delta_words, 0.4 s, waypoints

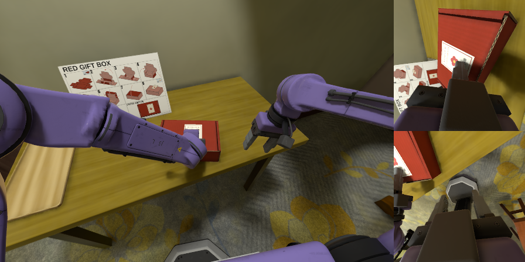R 194 407 296, -18 98 1, 98 18 -4, 60. L -15 477 378, 3 69 72, -1 72 -69, 0. Base. Camera 569, 0 75 66, 100 0 0

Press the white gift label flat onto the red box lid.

R right 0 L up 9 near 3 tipaway 0 B500500500
